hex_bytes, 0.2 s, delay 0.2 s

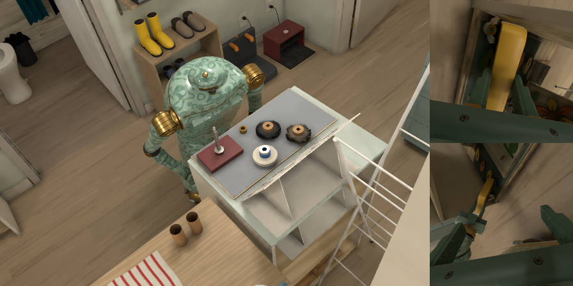R -234 1846 1212, 80 60 -6, -60 79 -8, 110. L 95 1958 1273, 46 74 -49, 53 -67 -52, 29. Base. Camera 2113, -12 76 64, 99 15 0

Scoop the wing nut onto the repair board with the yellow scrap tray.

8008008008008008000017DA7F97FD7F98417B3D30800800800
